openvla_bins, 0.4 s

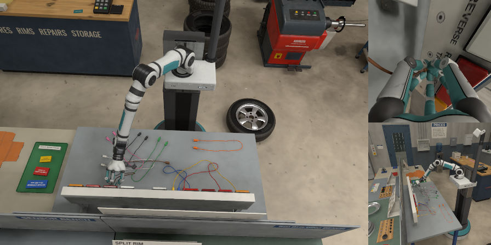R -397 357 1390, -15 99 2, -63 -8 -77, 3, tips 0 -15 146, 6 -6 141, 4 3 140, -4 8 143, -15 4 144. Base. Camera 2393, 4 -54 -84

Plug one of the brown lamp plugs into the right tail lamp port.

132 141 135 126 127 129 24 128 128 128 128 128 128 128 128 128 128 128 128 128 128 128 128 128 128
